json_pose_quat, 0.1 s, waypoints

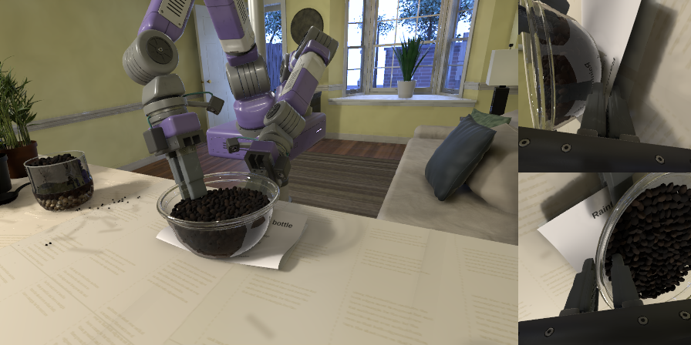R 177 -606 1001, 30 -8 -95, 92 -25 31, 20. L 244 -542 953, 7 -85 -53, -4 53 -85, 7. Camera 517 -946 1201, -49 80 -35, 86 50 -6
{"right": {"position": [0.177, -0.606, 1.001], "rotation": [0.126, 0.783, 0.601, 0.097], "gripper": 0.020}, "left": {"position": [0.244, -0.542, 0.953], "rotation": [0.020, -0.035, 0.873, -0.485], "gripper": 0.007}}

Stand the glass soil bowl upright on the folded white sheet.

{"right": {"rotation": [0.125, 0.783, 0.602, 0.095], "gripper": 0.039}, "left": {"position": [0.244, -0.541, 0.954], "rotation": [0.022, -0.039, 0.873, -0.485], "gripper": 0.013}}
